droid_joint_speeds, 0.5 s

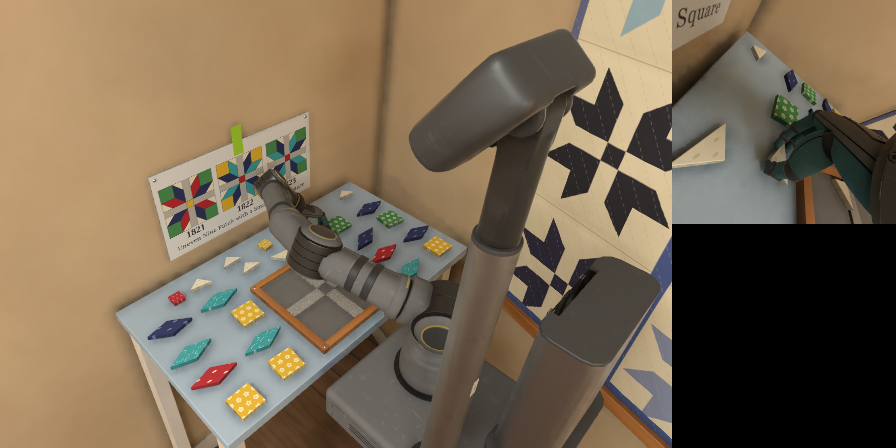R joints -29 74 -68 63 28 78 93, 552 -121 835, 0 1 -100, -39 -92 -1, 24, tips 13 20 105, 18 55 106, 3 58 106. Torso joints 488. Base. Camera -220 557 1691, 55 -55 -63, -70 -72 1

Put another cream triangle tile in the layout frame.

[0.00, 0.00, 0.00, 0.00, 0.00, 0.00, 0.00, 0.89, 0.001, 0.017, -0.002, 0.000, 0.003, -0.003, 0.000, -0.009, -0.001, 0.000, 0.000, 0.000, 0.000]
